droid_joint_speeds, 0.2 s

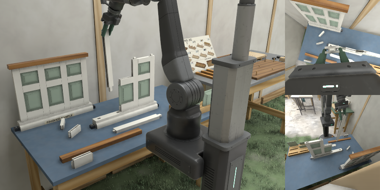R joints -3 27 60 7 68 -17, 668 -7 567, 42 14 -90, 32 -95 0, 40. Torso joints 519. Base. Camera -674 817 821, 73 -58 -37, -63 -78 0

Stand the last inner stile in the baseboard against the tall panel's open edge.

[0.23, 0.06, -0.19, -0.33, -0.06, 0.85, 0.73, 0.000, 0.000, 0.000, 0.00]
